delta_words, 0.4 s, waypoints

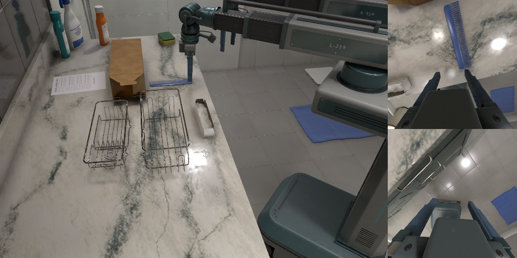R 159 631 1402, 0 100 0, 58 0 81, 80. L -11 631 1133, 0 100 -1, 2 1 100, 62. Camera 689, 0 63 78, 100 -1 0

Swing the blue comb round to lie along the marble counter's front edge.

R right 0 tipaway 0 L left 7 away 36 ccw 9
